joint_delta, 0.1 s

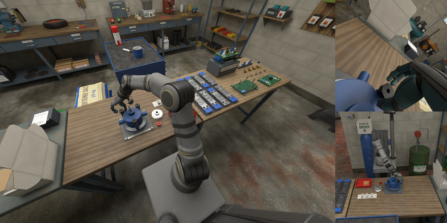R joints 12 33 32 86 19 48 -72, 525 187 130, 0 -2 -100, 29 96 -2, 38, tips 12 14 104, 20 65 105, 5 65 105. Torso joints 513. Base. Camera 8 125 659, 56 -28 -78, -45 -89 0

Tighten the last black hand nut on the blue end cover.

R464674541238411801273491t500505500i500496500m500495500 B500500500
